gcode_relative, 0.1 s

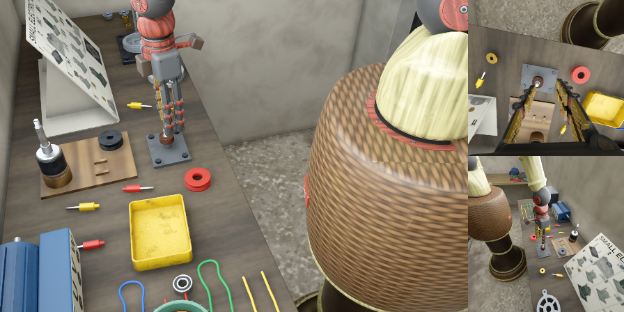R 494 -209 112, 0 0 -100, -55 84 0, 48. Camera 309 561 699, 4 -74 -67, -100 -4 -1

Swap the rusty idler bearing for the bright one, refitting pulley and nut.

G91 G1 X4.2 Y-5.7 Z-12.7 A-0.1 B0.1 C3.8 S47.8
